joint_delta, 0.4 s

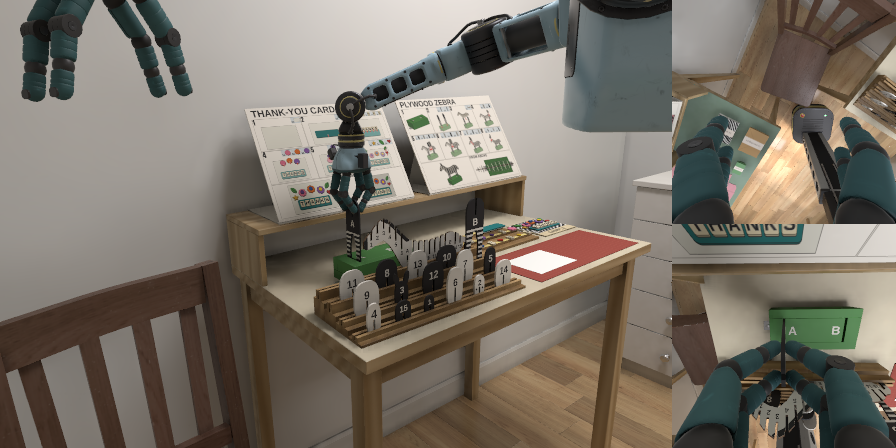R joints 85 44 -108 68 -85 68 -36, 561 -316 182, 1 1 -100, -50 -87 -1, 2, tips 19 -10 131, 19 8 131, -19 9 131, -19 -9 131. L joints 120 57 -107 89 -74 99 -59, 497 320 447, 0 0 -100, 0 -100 0, 112, tips 19 66 131, 19 -66 131, -19 -66 131, -19 66 131. Torso joints 849. Base. Camera 107 634 427, 45 -85 -26, -89 -45 -4

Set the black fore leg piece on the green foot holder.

R500500500500500499500513t500493500i500508500m500506500r500494500 B500500500
